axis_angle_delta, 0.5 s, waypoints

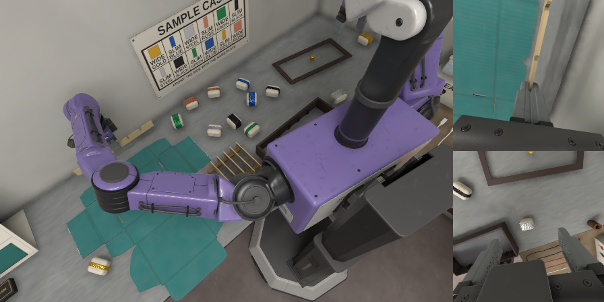R 410 -355 269, 0 0 -100, 0 -100 0, 94. L 541 536 102, 1 1 -100, 98 20 1, 3. Base. Camera -112 344 846, 48 -17 -86, -48 -87 -10

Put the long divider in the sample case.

right position: 0.0 0.0 0.0; rotation: -0.06 -1.00 -0.05 0.1
left position: -8.8 -19.1 0.7; rotation: -0.93 0.37 -0.01 1.0; gripper: 0.0
base: 0.0 0.0 0.0
